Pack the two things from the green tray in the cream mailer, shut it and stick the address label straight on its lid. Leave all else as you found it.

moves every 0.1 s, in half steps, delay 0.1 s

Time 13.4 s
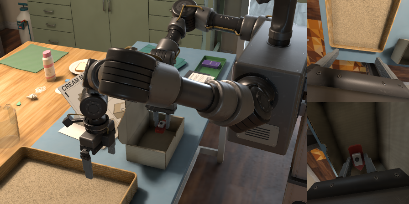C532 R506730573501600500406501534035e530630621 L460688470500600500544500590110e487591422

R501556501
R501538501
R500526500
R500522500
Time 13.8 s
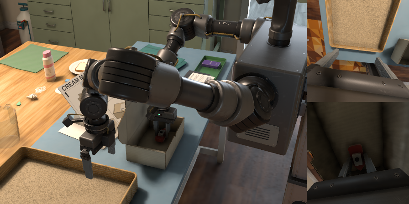C532 R506740573500600500406500534035e529639620 L460688470500600500544500590110e487591422

R500514500
R500508500500500500515
hold
hold
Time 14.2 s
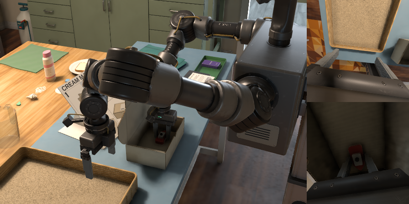C532 R506742573500600500406500534047e529641619 L460688470500600500544500590110e487591422

hold
R501494501
R500456503
R500414506e508420515
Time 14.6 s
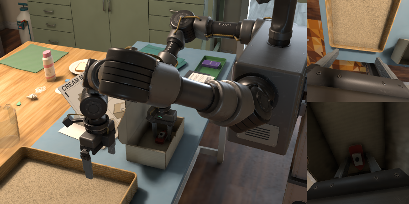C532 R506741573501600500406500534050e529641619 L460688470500600500544500590110e487591422

R502390507e512402513
R506390511500500500525e520404520
R513406525e529418531
R518422543500502500500
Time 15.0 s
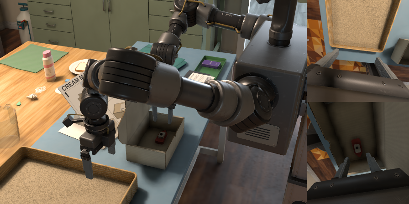C532 R507720575500600500406500534055e531626622 L460688470500600500544500590110e487591422

R531448570500512500500
R541470593499524501500
R549488616499534504500
R553498624499538504500e595490604
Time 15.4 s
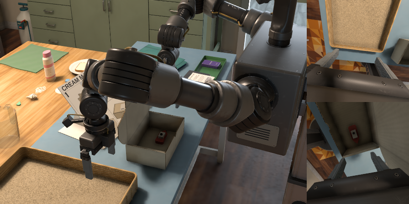C532 R513710590499600500410499544075e540617635 L460688470500600500544500590110e487591422

R554502626499538504500e605492599
R555502624499540504500e615496594
R555502624499540504500e621502586
R554502626499540504500e625506576
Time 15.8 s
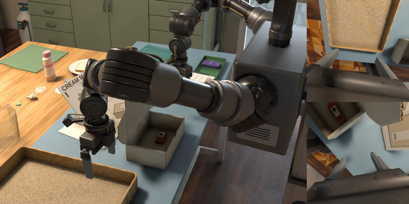C532 R524710615495600499425496566075e561617655 L460688470500600500544500590110e487591422

R556502627499540504500e627508565
R556502627498540506500e628510552
R556502627498540506500e629510542
R556502627499540504500
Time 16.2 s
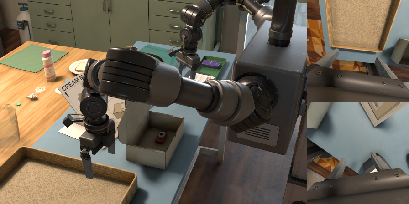C532 R534710640491600499446496584075e585620668 L460688470500600500544500590110e487591422

R554502626499540504500
R554502626499540504500
R554502626500540506500
R553502627500540506500e582514504
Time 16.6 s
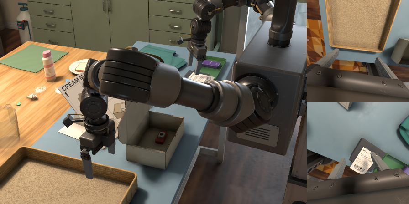C532 R545710665488599501471496596075e608624674 L460688470500600500544500590110e487591422

R554502629500540506500e572508500
R554500629499540504500
R554500626499540504500
R551502626499540504500
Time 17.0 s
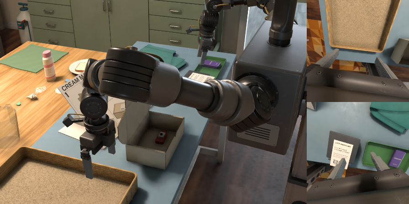C532 R556710690485599503498497600075e623627674 L460688470500600500544500590110e487591422

R554502629500540506500
R551502626500540506500
R551506620500540506500
R546514616499540504500e468500503
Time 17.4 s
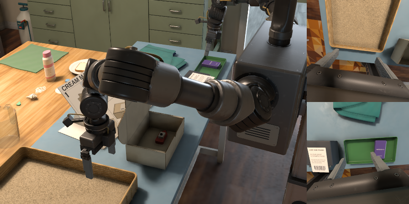C532 R567710715482598506525499597075e627630674 L460688470500600500544500590110e487591422

R538532598500534503500
R529548579501528501500
R522570557501516501500
R512578540
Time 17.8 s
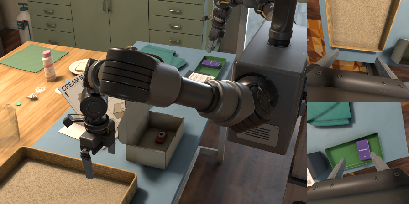C532 R575716733482598509546500589075e619632675 L460688470500600500544500590110e487591422

R505558521
R498528509
hold
hold
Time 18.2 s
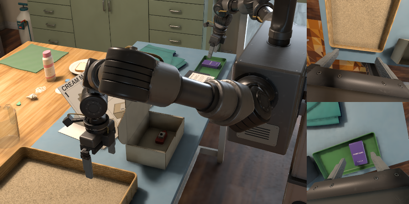C532 R576725737482598509547500588075e613639675 L460688471500600500544500590110e487591422

hold
hold
hold
R497504500
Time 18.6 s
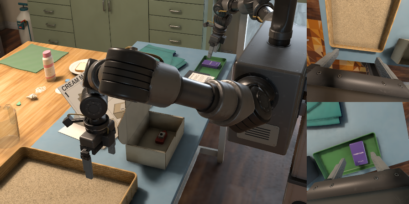C532 R576725737482598510547500589075e613639675 L460688470500600500544500590110e487591422

hold
hold
hold
R500524500
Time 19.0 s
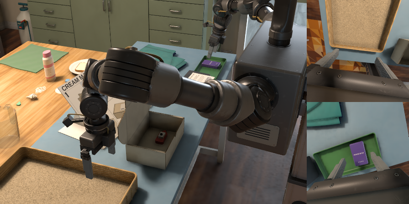C532 R576725737482598510547500589075e613639675 L460688470500600500544500590110e487591422

R501544501500498500500
R501556501500496500500
R500554503500496500500
R501546501
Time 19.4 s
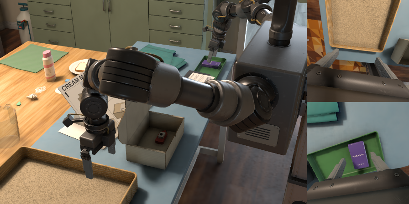C532 R576733737482598509545500589075e611643675 L460688470500600500544500590110e487591422

R501538501
R501530501
R500524500501500501460
R500514500500500500460
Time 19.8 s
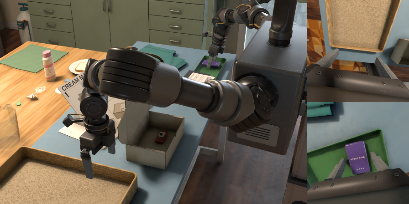C532 R576740737482598509545500590075e608648674 L460688470500600500544500590110e487591422

R500508500500500500460
R499504501500500500460
R500502500500500500490
R500504500500500500490
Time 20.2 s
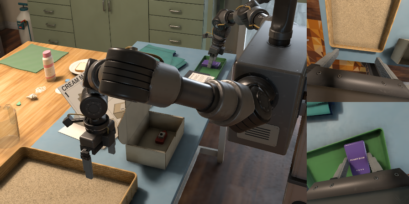C532 R576741737482598509545500590055e608650674 L460688470500600500544500590110e487591422

R500496500500500500490
R499458499
R497416497
R495388493
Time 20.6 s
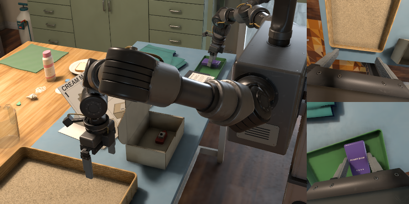C532 R576737737482598509545500590055e609648674 L460688471500600500544500590110e487591422

R496386486
R490402472500498500500
R482422457
R469448430500488500500
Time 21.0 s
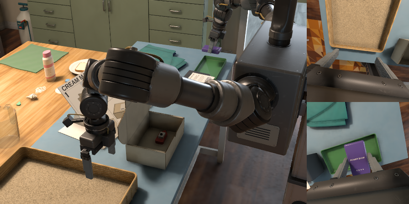C532 R574716733481598510544500590055e617635675 L460688470500600500544500590110e487591422

R459468405500478500500e553480494
R451484384500468500500e542488495
R447494376497464500500e528490496
R444500370497464500500
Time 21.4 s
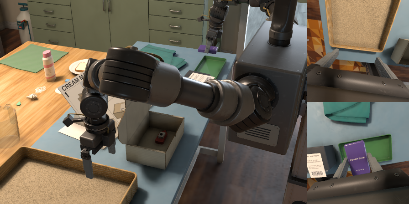C532 R566710714480598507530499595055e627631674 L460688470500600500544500590110e487591422

R443504372497464500500
R443502369499462501500
R444502370499462501500
R444500370499462501500e463484502
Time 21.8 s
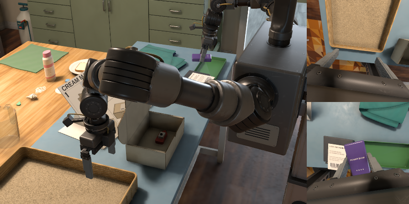C532 R556710689479598502506499600055e628631674 L460688470500600500544500590110e487591422

R443502369499462499500
R444502370499462499500
R444502370497462500500
R444502370497462500500e418478496
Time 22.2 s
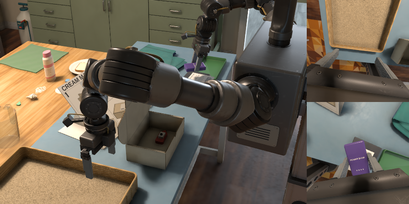C532 R545710664480598497480499598055e619629675 L460688470500600500544500590110e487591422

R447502370497462500500
R446500371500462500500
R446502369500464500500
R444502370499464499500e382480470
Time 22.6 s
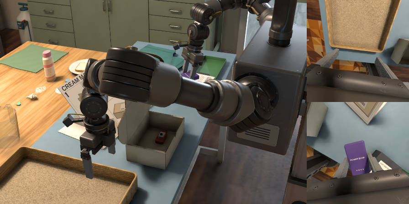C532 R534710639481598492456499590055e601626673 L460688470500600500544500590110e487591422

R446502371497462500500e383476460
R447500373499462501500
R447500373499464501500
R447500373500464500500
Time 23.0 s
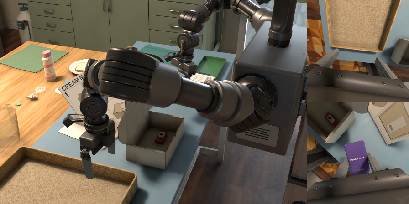C532 R524710614484598487435500576055e577623666 L460688470500600500544500590110e487591422

R449502374500464500500
R447502373500462500500e392490417
R447500376499464501500e401490409
R449500374499464501500e408488402
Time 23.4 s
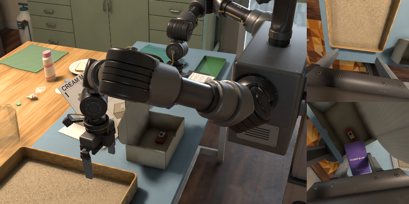C532 R513710589488598483418500557055e554623651 L460688470500600500544500590110e487591422

R450502375500464500500e415492397
R451504381500470500500e424492395
R454506389499478501500
R457522400499488501500
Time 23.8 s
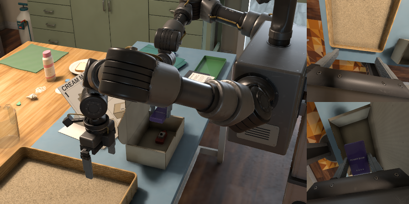C532 R503710565493598481407500538055e537622631 L460688470500600500544500590110e487591422

R462536410
R475532443
hold
hold
